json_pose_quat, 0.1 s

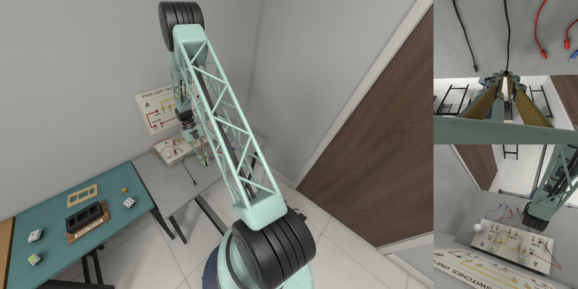R 563 -184 887, -59 2 -81, -15 -98 8, 11. Base. Camera 43 156 1631, 55 -47 -69, -65 -76 0
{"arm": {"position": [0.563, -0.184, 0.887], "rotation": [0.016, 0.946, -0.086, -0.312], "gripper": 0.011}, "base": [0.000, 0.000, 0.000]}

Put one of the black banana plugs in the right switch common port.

{"arm": {"position": [0.588, -0.219, 0.909], "rotation": [0.062, 0.967, -0.082, -0.232], "gripper": 0.000}}
